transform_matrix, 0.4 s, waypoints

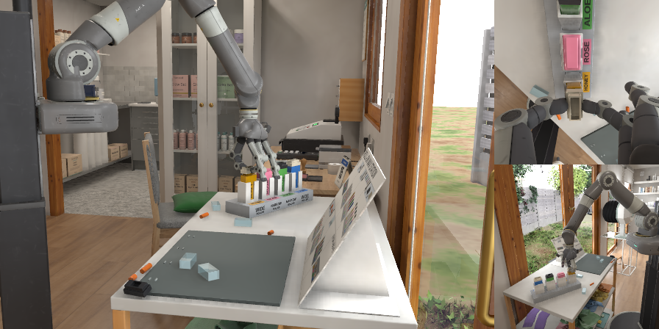R 587 -21 140, 0 -5 -100, 32 -94 5, 21, tips 0 -26 157, 30 94 176, 0 18 159, -30 95 176. Base. Camera -69 -1455 438, 41 90 -17, 91 -41 1
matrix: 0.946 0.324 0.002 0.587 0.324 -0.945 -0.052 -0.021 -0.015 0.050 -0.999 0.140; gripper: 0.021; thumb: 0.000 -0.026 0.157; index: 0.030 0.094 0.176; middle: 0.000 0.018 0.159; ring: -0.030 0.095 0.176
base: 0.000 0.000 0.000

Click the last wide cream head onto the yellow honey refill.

matrix: 0.946 0.325 -0.003 0.588 0.324 -0.945 -0.040 -0.020 -0.016 0.037 -0.999 0.126; gripper: 0.005; thumb: 0.000 -0.013 0.151; middle: 0.000 -0.003 0.149; ring: -0.030 0.094 0.176
